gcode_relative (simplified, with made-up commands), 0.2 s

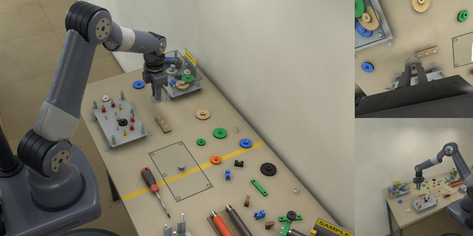R 493 250 934, 0 -1 -100, 1 -100 1, 18. Base. Camera 78 -800 1907, 31 65 -70, 90 -44 -1

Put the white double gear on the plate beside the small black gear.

G91 G1 X-42.0 Y12.5 Z10.3 A0.0 B0.0 C0.0 S0.3
